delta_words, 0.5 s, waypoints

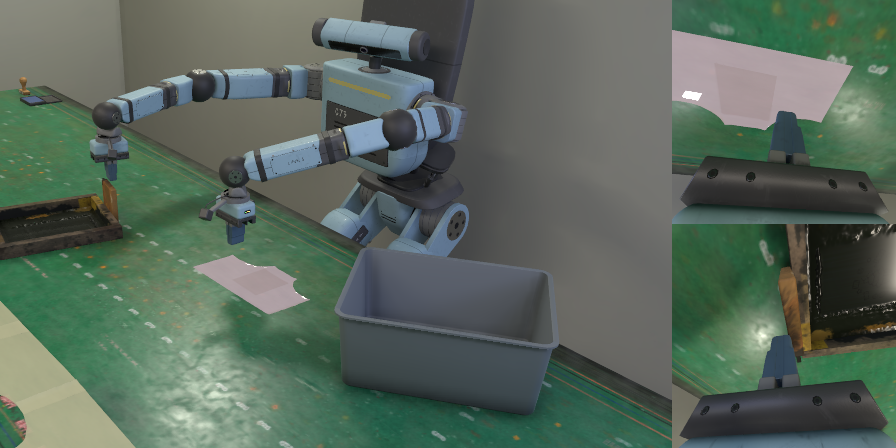R -606 769 2030, 0 100 0, -86 0 -52, 0. L -211 794 1694, 0 100 0, -68 0 73, 0. Camera 896, 2 40 92, 100 -5 0

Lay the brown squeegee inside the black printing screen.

R left 1 down 4 near 23 tipaway 0 open 40 L left 1
